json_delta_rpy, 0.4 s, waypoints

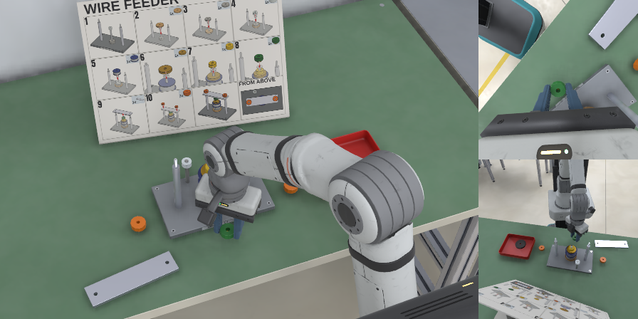R 496 5 896, 0 0 -100, 82 57 0, 29. Camera -191 506 2099, 52 -39 -76, -59 -81 2

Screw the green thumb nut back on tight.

{"arm": {"position": {"x": 46.3, "y": -15.5, "z": 79.6}, "rotation": {"roll": 0.1, "pitch": 0.3, "yaw": 19.9}, "grip": 0.00}}
